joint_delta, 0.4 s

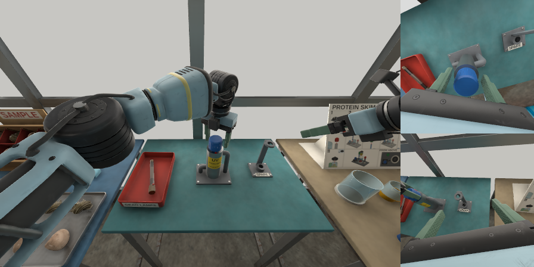R joints 97 72 -42 118 -100 76 23, 538 -341 288, 66 24 -72, 35 -94 0, 110. L joints 129 -7 -95 46 -79 91 23, 604 -49 188, 3 -1 -100, -51 -86 -1, 68. Torso joints 388. Base. Head 2 36. Camera 209 2 507, 81 2 -59, 3 -100 0

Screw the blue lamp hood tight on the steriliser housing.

L503523501547507510524500
